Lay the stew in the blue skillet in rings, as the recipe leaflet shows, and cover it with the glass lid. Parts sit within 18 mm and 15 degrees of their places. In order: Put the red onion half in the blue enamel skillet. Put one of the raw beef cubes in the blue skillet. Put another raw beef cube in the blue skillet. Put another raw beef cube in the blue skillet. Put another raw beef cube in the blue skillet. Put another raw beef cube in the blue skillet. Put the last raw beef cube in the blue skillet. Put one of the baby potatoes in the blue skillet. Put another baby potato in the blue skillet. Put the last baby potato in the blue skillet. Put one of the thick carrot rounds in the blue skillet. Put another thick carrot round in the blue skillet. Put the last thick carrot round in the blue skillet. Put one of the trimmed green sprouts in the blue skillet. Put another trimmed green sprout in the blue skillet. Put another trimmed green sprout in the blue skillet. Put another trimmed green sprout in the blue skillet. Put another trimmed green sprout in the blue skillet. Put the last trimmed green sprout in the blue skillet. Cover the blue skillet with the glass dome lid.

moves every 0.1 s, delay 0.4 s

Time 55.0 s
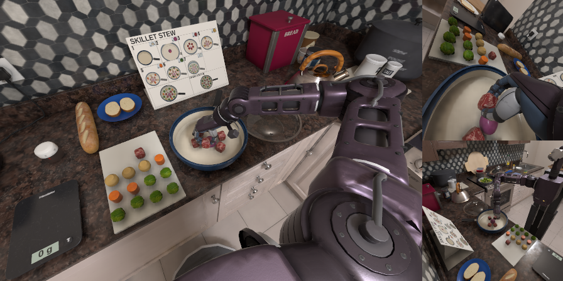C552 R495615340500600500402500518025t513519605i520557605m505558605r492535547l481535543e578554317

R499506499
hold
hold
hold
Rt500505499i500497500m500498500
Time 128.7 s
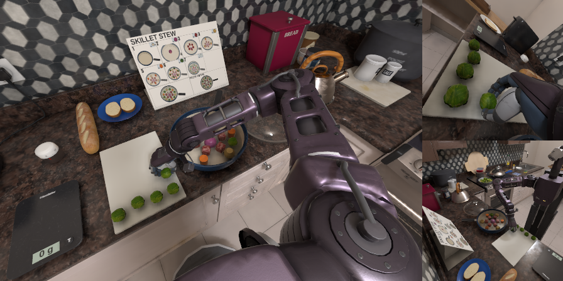C552 R462624315500600500400500492030t513519604i520562605m505561605r492534553l482533548e547557331

R546488514m500496499r499500498l500500498
R549496516
R550499516
R551500516i500496499r500501499l500501499
R550501516
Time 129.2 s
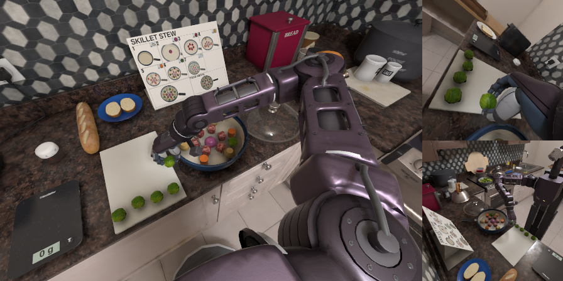C552 R470609318500600500400500492028t512520604i520560605m505560605r492534550l482533546e557547328

R548504516
R538508513
R522513507t501508498m500496499r500501499l500501499
R507513503
R501508500
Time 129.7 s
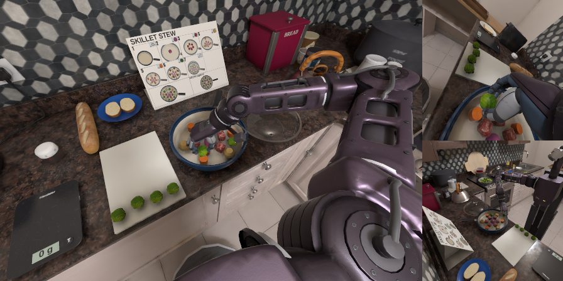C552 R496607327499600500400499492027t512520604i520560605m505559605r492534548l482534544e581549315

R499502500
hold
hold
hold
hold
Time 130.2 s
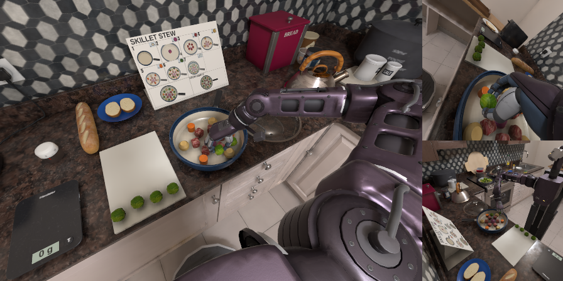C552 R507612331500600500400500492026t512521604i520560605m506559605r492535547l482535543e588551309

R498499499
hold
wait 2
R499509499
R500519499
R500527500
